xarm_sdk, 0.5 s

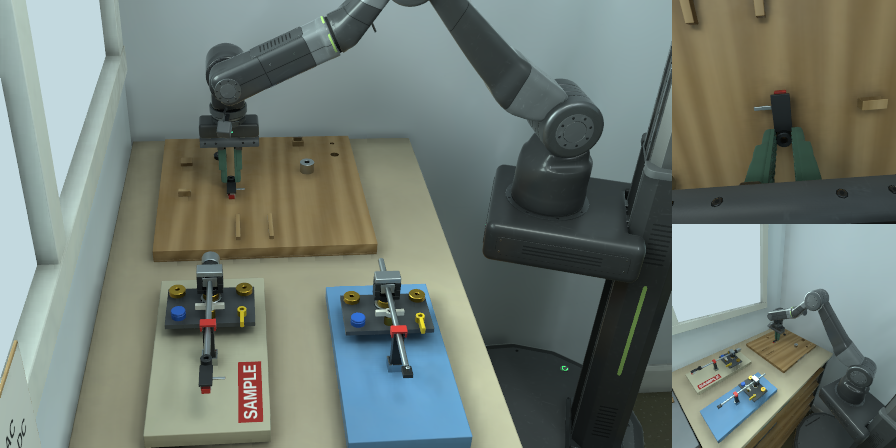R 673 172 53, 0 0 -100, 94 35 0, 15. Base. Camera 162 1512 888, 18 -81 -55, -97 -24 4
arm.set_servo_cartesian([672.5, 171.9, 53.2, -179.7, 0.0, 110.4])
arm.set_gripper_position(115)
base.move(0.0, 0.0, 0.0)

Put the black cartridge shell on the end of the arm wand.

arm.set_servo_cartesian([649.0, 197.6, 79.7, -179.8, 0.0, 110.4])
arm.set_gripper_position(0)
base.move(-0.1, 0.0, 0.0)
